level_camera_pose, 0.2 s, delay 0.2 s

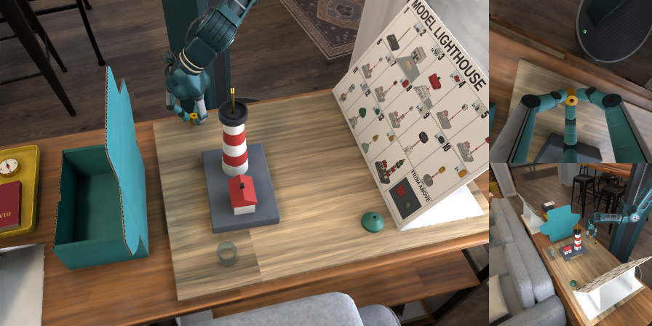R -130 753 711, 0 100 0, 99 0 12, 18, tips 0 -16 153, 16 10 152, -15 9 153. Base. Camera 792, 0 80 60, 100 1 0
R467688428500600500599500512018t500500500i500500500m500500500 B500500500

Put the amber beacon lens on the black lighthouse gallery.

R467688428500600500599500512000t500508497i491496497m509495496
